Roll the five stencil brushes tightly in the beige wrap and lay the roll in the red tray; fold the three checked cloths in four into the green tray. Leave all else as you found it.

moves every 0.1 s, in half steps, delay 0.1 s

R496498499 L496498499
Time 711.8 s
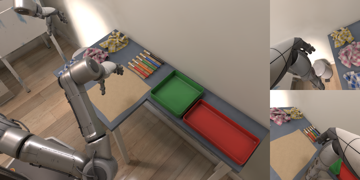C556 R461685385500600500547500588104t509490633i525612635m507613635r489613631e460683289 L383684481500600500453500412104t509510633i525388635m506387635r489387631e283631466

B501496495
B505487481
B510474464
B513462448
B515454438
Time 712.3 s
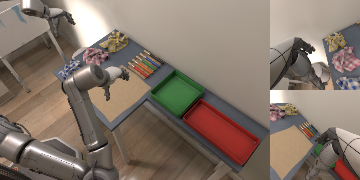C556 R474685370500600500555500584104t509490633i525612635m507613635r489613631e465683274 L405684473500600500445500416104t509510633i525388635m506387635r489387631e305631466

B516451433
R498496495 B516453435
B513460444
B510470458
B506483476
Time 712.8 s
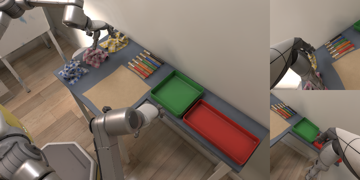C556 R503686328499600501571500570104t509490633i525612635m507613635r489613631e473683237 L456684443499600500429500430104t509510633i525388635m506387635r489387631e355631459

hold
hold
hold
hold
hold
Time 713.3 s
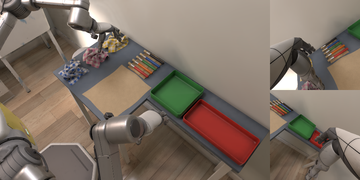C556 R503685326500600500572500569104t509490633i525612635m507613635r489613631e473683235 L458684442500600500428500431104t509510633i525388635m506387635r489387631e359631458

hold
hold
L495498502
hold
hold
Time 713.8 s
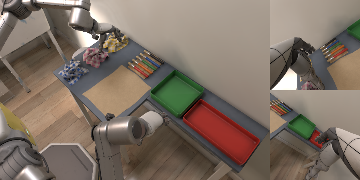C556 R503685326500600500572500569104t509490633i525612635m507613635r489613631e473683235 L459684442500600500428500431104t509510633i525388635m506387635r489387631e359631458

R497502509t500501500r500499500 L494500500i500501500r500501500
R494504523i500499500m500498500r500498500 L487502500500502500500t500498500i500502500m500502500r500502500
R491508541t500503501i500498501r500497500 L480506501498506499500t500496501i500502501m500501500r500502500
R489512558502500501500t500509502i500494501m500496500r500495500 L476508502498508499500t500490502i500505501m500504500r500503500
R488518568t501504500i500497500m500498500r500498500 L471508502498508499500t500498500i500502500
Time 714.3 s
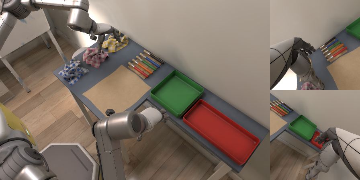C556 R502687334499600500572501569100t509494634i525609636m506610635r489610631e476680239 L456685442500600499426500433100t509506634i525391636m506389635r489389631e356632460

R488520572t501503500i500496500m500495500r500496500 L471508502499508497500t500497500i500502500m500501500r500504500
R487520574m500499500r500497500 L470510501498508499500t500490501i500506501m500503500
R487520576504500501500t500506501i500496501m500497500r500494500e535528577 L470512501498508499500t500500499i500502500m500503500
R487520576t500500499i500499500r500499500 L470512501498510499500t500499500i500501500m500501500r500502500
R487520576t500502500i500497500m500495500r500497500 L470510501498510499500t499494500i500504500m500503500r500504500
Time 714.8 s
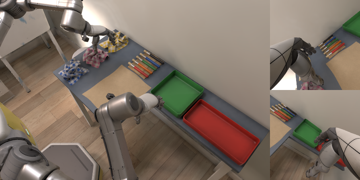C556 R500694355498600501572501569090t510499634i525604636m506606635r489604631e485683255 L448689442501600498420500440090t510501634i525395636m506393635r489394631e348634464

R487518576t500501499m500495500r500496500 L468510501498508499500t500500499i500501500m500503500r500503500
R487520576502500501500t501504500i500497500m500495500r500495500 L468512501498508499500t500499500i500499500m500501500r500504500
R487520574t501504500i500497500m500495500r500495500 L470512501496510499500t500491500i500505500m500504500
R487520574t501505500i500497500m500495500r500495500 L470510501496510499500t500499500i500501499m500503500r500503500
R487520574503498499500t501505500i500497500m500495500r500496500 L470510501498508499500t500500499i500502499m500505500r500503500
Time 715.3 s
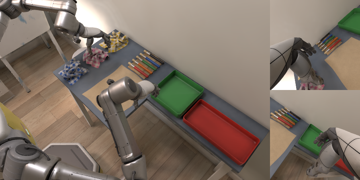C556 R498699373497600501572501569080t511503634i525600636m506598635r489597631e490689275 L442692443502600496416499446077t511493635i525401636m506398635r489399631e340637468

R487520574504498501500t501505500i500496500m500495500r500495500 L470510500498508499500t500502499i500502499m500505500r500504500
R487520574t501505500m500495500r500496500 L470510500498508499500t500496500i500503500m500502500
R487520574t501505500i500496500m500495500r500495500 L470510501498510499500t501486500i500508501m500504500r500504500
R487520574503500499500t501504500m500495500r500496500 L470512501498510499500t500498500i500503500
R488520572t501504500i500496500m500495500r500496500 L470512501498508499500t500498500i500503500m500502500r500504500
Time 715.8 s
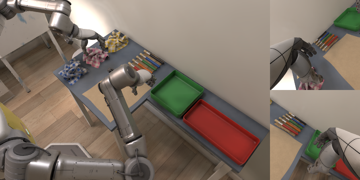C556 R495704393496600503572501570066t512511634i525594636m506591635r489590631e490694294 L434695443502600495412499453066t512487634i525406636m506404635r489404631e331639470

R488522572504502501500t501505500m500496500r500496500 L470512500498508499500t499504500i500501500m500504500
R491522571i500496500m500495500r500496500 L470510501498508499500t500499500m500502500
R491522571504500501500t501504500i500493500m500496500r500496500 L470510500498508499500t500499500i500503500m500505500r500503500
R489524570t501504500i500495500m500495500r500496500 L470510501498508499500t500495500m500501500r500504500
R489524570i500496499m500496500r500496500 L470510500498510499500t500499500i500500499m500501500r500501500
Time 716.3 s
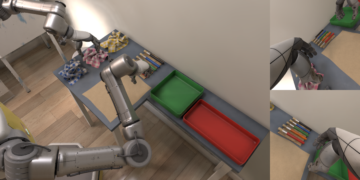C556 R493711412495600504572501569052t513517634i525587636m506584635r489584631e488697311 L427698443502600494409500459064t512488634i525408636m506408635r489409631e323642472

R491522571504500501500t501503500i500495499m500496500r500495500 L470512500498510499500t500497500i500502500m500503500r500503500
R491524571t501503500i500495500m500496500 L470512500498510499500t500499500i500501500m500501500r500503500
R491524571t501503500i500495500m500496500r500496500 L472510500498508499500t500492499i500506500m500502499r500505500
R489524570504500500500t501503500i500496500m500496500r500496500 L472510500498508499500t500500499i500501500m500501500r500501500
R491522571t500503500i500495500m500496500r500495500 L473510498498508499500t500498500i500504500m500505500r500503500
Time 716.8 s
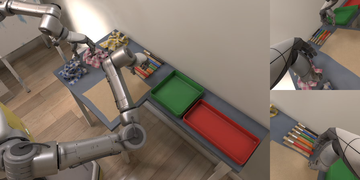C556 R490717431494600506572501570041t514521634i525580635m506577635r489578631e483699327 L420701444503600492406500467055t513483634i525412635m506410635r489413631e314644472

R491526563504500501500t500503500i500496500m500496500 L470512500498508499500t500499500i500505500r500503500
R494530555t501503500i500496500m500496500r500496500 L470510500498510499500t501496500m500505500r500505500
R495536541t501503500i500496500m500497500 L473510498498510499500t501496500i500505500m500505500
R498536527t501503500i500496500m500497500r500497500 L477508498498508499500t500495500m500502500r500503500
R501530513t500503500i500496500 L482506497498504499500t501486498i500507499m500504499
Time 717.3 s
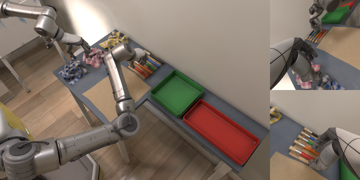C556 R489727445493600507572500570030t515526634i524573635m506571635r489572631e477702337 L412705444503599490403500475044t514479634i525419635m506417635r489418631e305647472

R500522506t500503500 L488504498498504499500t500500501i500501500m500502500
R500510500t500503500 L494502498t500496500i500504500m500503500
R501502498i500499500m500499500 Lt499507501i500497501m500500501
Rt500507499i500496499m500498499
Rt500500501i501500500m501500500
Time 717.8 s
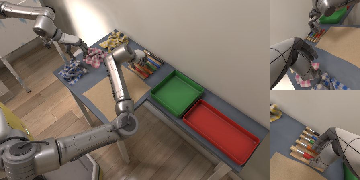C556 R489729446493600507572500570024t515530634i524570635m506570635r489571631e476703338 L411705444503599489403500476042t514478634i525420636m506419635r489419631e303647472

Rt500501500i501500500
Rt500498501i500502501m500501501
R500496496 L500496496
hold
R500496496 L500496496
L500498496
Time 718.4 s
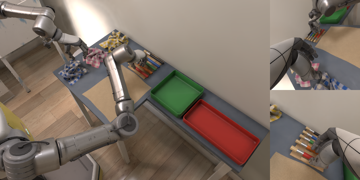C556 R489729445493600507572500570024t515530635i525571636m506570636r489571631e476703337 L411705444503599489403500476044t514479634i525419636m506419636r489419631e303647472

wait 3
R499502497
R501504498
R501508498
R501510498e501500498
R500512496
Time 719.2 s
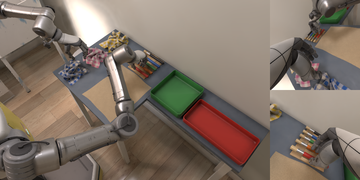C556 R489730445493600507572500570024t515530635i525571636m506570636r489571631e476704337 L411705444503599489403500476044t514479634i525419636m506419636r489419631e303647472

R500510496
R499510497
R499510497
R501510498502500501500
R501510498
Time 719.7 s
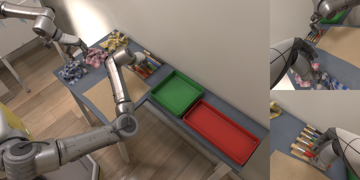C556 R489734445493599507572500570024t515530635i525571636m506570636r489571631e476705336 L411705444503599489403500476044t514479634i525419636m506419636r489419631e303647472

R501510498
R499510497
R500510496
R500506496
R501504498
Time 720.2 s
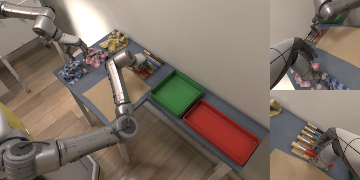C556 R489736445493599508572499570024t515530635i525571636m506570635r489571631e476707336 L411705444503599489403500476044t514479634i525419636m506419636r489419631e303647472

hold
Rm500501500
Rm500502500
hold
Rt501504500i500496500m500498500r500497500
Rt501506500i500494500m500496501r500495500
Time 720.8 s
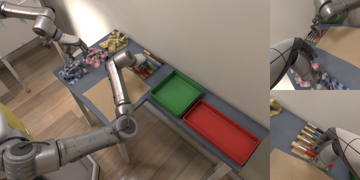C556 R489737445493599508572499570023t515531635i525570636m506569635r489571631e475707336 L411705444503599489403500476044t514479634i525419636m506419636r489419631e303647472

Rt501506500i500494500
Rt501505500i500494500m500496501r500495500
Rt501505500i500494500m500495500r500495500
Rt500501500i500494500m500499500r500495500
Rt500504499i500497499m500499499r500494500
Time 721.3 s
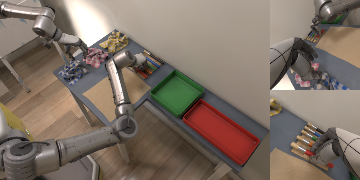C556 R489737445493599508572499570011t516536635i525562636m506563636r489563631e475707336 L411705444503599489403500476044t514479634i525419636m506419636r489419631e303647472

Rt501509497i499497498m500499499
Rt501509497r500499500
Rt501510497i499495498m500497499r500498499
Rt501509498r500497499
Rt501508498
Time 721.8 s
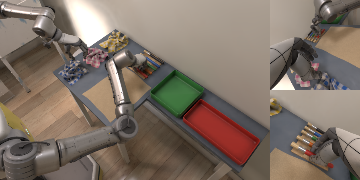C556 R489737445493599508572499570009t516538634i525562635m506563635r489562632e475707336 L411705444503599489403500476044t514479634i525419636m506419636r489419631e303647472

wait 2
Rt500505499i500498500m500498500r500498499
Rt500501500i500499500m500499500r500499500
Rt500499500i500501500m500501500r500501500
hold
Rt500499500i500501500m500502500r500501500
Rt500499500i500502500m500502500r500502500
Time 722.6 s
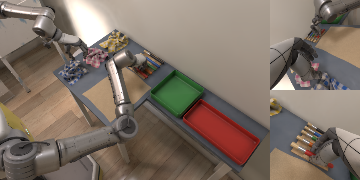C556 R489737445493599508572500570012t516536635i525563636m506564635r489563632e475707336 L411705444503599489403500476044t514479634i525419636m506419636r489419631e303647472

Rt500497500i500504500m500504500r500504500
Rm500504500
Rm500505500
hold
hold
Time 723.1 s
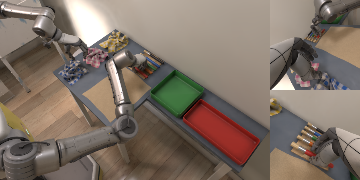C556 R489737445493599508572499570019t516533635i525567636m506569635r489567632e475707336 L411705444503599489403500476044t514479634i525419636m506419636r489419631e303647472

Ri500499500
Rr500499500
Rm500500501
hold
hold
R499502497500500500500
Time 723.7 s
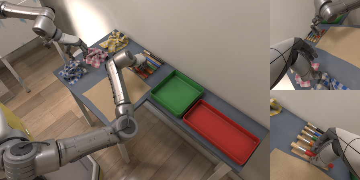C556 R489737445493599508572499570018t516533635i525566636m506569635r489566632e475707336 L411705444503599489403500476044t514479634i525419636m506419636r489419631e303647472

R498502495503502497500m500500501
R498504495506502496500
R498506495507502494500m500499500
R498506495507500492500
R496506494507500492500
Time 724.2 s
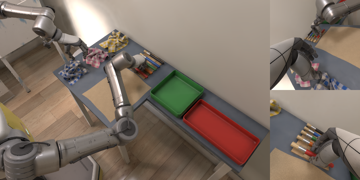C556 R489737445498599513572492569018t516533635i525566636m507568636r489566632e475709334 L411705444503599489403500476044t514479634i525419636m506419636r489419631e303647472

R498506495506502496500
R499506497503502497500
hold
Rt500499500
Rm500499500
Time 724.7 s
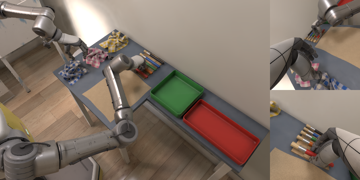C556 R489737445501599515573489568017t516533634i525566636m507568636r489566632e475711333 L411705444503599489403500476044t514479634i525419636m506419636r489419631e304647472

hold
Rt500503500i500496500m500497500r500495499
Rt501505500i500494500m500494500r500492499
Ri500494500r500498499
Rt500501499i500498499m500499499r500497499
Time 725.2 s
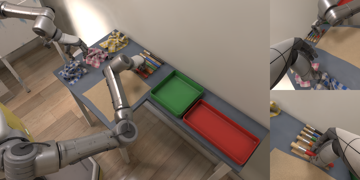C556 R489737445501599516573488568013t516534635i525563636m507564636r489563632e475711333 L411705444503599489403500476044t514479634i525419636m506419636r489419631e304647472

Rt501506498i499496498m500499498r500497499
Rt501511497i499494498m500498499r500497499
Rt501514497i499493498m500497499
Rt501513497
Rt501513497
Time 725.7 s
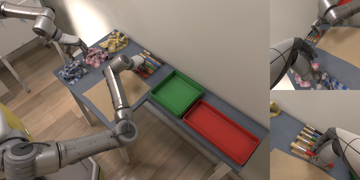C556 R489737445501599516573488568013t516535635i525562636m507564635r489563632e475711333 L411705444503599489403500476044t514479634i525419636m506419636r489419631e303647472

Rt501513496
Rt501513496
Rt501513496
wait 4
R499506497499498502500
R499504497
R499502497497500501500
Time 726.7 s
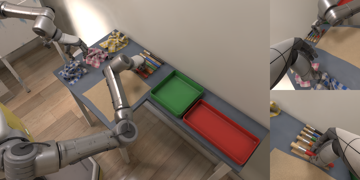C556 R489737445500599515572489568012t516535635i526562636m507564635r489563632e475711333 L411705444503599489403500476044t514479634i525419636m506419636r489419631e304647472

R499500497497500503500
R499498497
hold
R499496497499500502500
R501496498
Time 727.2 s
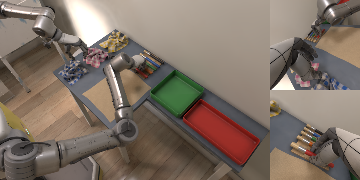C556 R489737445499599514572491568010t516537634i525562636m507564635r489563632e475710333 L411705444503599489403500476044t514479634i525419636m506419636r489419631e303647472

R501496498497498501500t501510497i498493497m500497499
Rt500505499i499494498
hold
Rt499503499i499496499
Rt499504499
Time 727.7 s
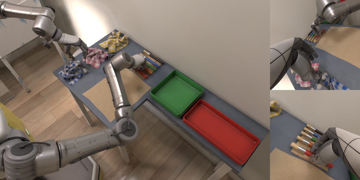C556 R489736445498599512572493569005t517539633i525560635m507562635r489561631e475709334 L411705444503599489403500476044t514479634i525419636m506419636r489419631e303647472

Rt499504499
Rt499504499
Rt499504499
Rt499503499i500497499m500499500
Rt500501500i500499500
Rt500499500i500501500m500501500r500501500
hold
Rt500499500i500501500m500501500r500502500
Rt500499500i500501500m500502500
Rt499497500i500503500m500504500r500503500
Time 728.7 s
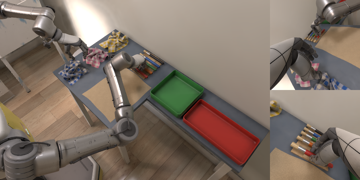C556 R489736445498599512572493569009t517538634i525562635m507564635r489563631e475709334 L411705444503599489403500476044t514479634i525419636m506419636r489419631e303647472

Rt499495500i499504500m500505500r500503500
Rt499496500m500503500r500503500
Rt500499500i500502500m500501500r500502500
Ri501503500r500503500
Rt500500501
hold
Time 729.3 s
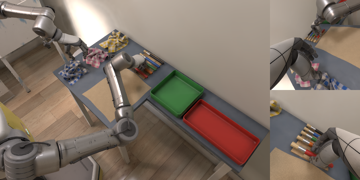C556 R489736445498599512572493569017t516534634i525567635m507568635r489568631e475709334 L411705444503599489403500476044t514479634i525419636m506419636r489419631e303647472

hold
R499498497499500502500t500499500
hold
R501500498497500503500
R501500498494500504500
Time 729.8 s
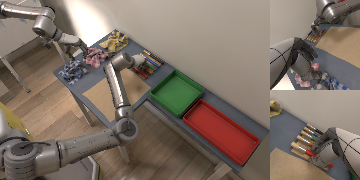C556 R489737445497599511572495569019t516533634i525568635m507568635r489569631e475709334 L411705444503599489403500476044t514479634i525419636m506419636r489419631e303647472

R500500500494500504500
R500500500495500502500
R501502498495500502500
R501500496497500503500
Rm499501501
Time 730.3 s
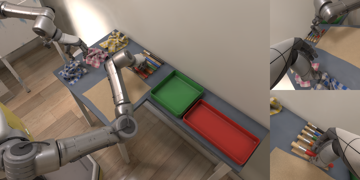C556 R489737445494600507572500569019t516533634i525568635m507567635r489569631e475707336 L411705444503599489403500476044t514479634i525419636m506419636r489419631e303647472

R501502498
hold
hold
Rt500502500i500498500m500499501r500499500
Rt501505500i500495500m500496500r500495500
Rt501505500i500495500m500495500
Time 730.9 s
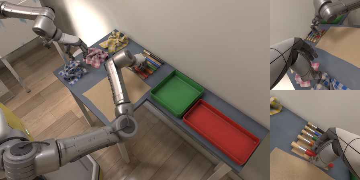C556 R489737445494600507572500569017t516534634i525567635m506566635r489568631e475707336 L411705444503599489403500476044t514479634i525419636m506419636r489419631e303647472

Rt501505500i500495500m500495500r500495500
Rt500500499i500494500m500501500r500495500
Rt500502500i500499500m500499500r500495500
Rt501507498i499498499m500498499r500499500
Rt501510497i499497498r500499499
